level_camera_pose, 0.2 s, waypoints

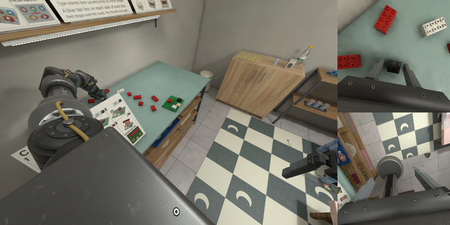R 329 285 35, 0 100 0, 77 0 -64, 110. L -516 615 702, 2 93 37, 100 -1 -3, 52. Base. Head 40 47. Camera 637, 1 74 68, 100 -1 0
R582571259500600500577500436110 L371654426502593537600499497052 B500500500 E500500

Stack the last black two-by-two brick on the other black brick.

L371654426502593537600499497014
